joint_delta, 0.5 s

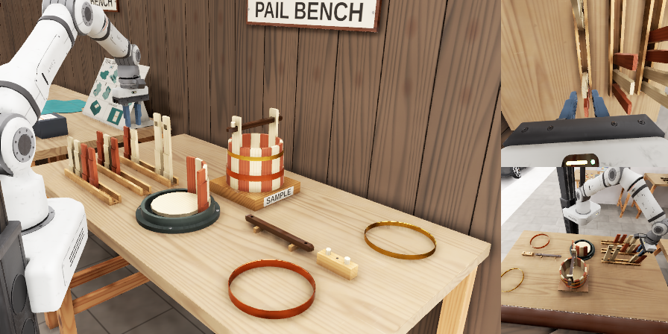R joints 15 51 66 0 63 -50, 720 -177 162, 0 -1 -100, -57 82 -1, 28. Torso joints 506. Base. Camera -790 -354 547, 93 -14 -35, -15 -99 1

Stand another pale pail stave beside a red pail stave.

R499527509500463502500 B500500500
